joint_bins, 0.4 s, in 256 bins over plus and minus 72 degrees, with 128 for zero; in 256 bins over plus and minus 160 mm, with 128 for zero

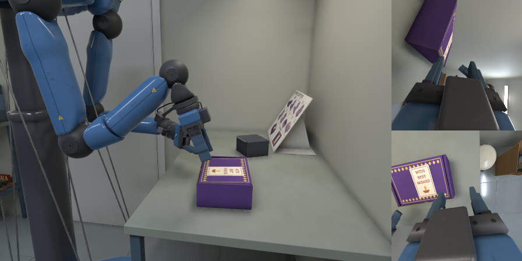R joints -4 4 126 -2 -108 4, 494 -194 181, 37 -1 -93, -2 -100 0, 60. L joints 5 -21 105 87 -51 3, 451 74 127, 69 -72 -10, 14 0 99, 60. Torso joints 726. Base. Camera 528 -884 412, -9 97 -24, 100 9 0

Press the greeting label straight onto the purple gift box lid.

done
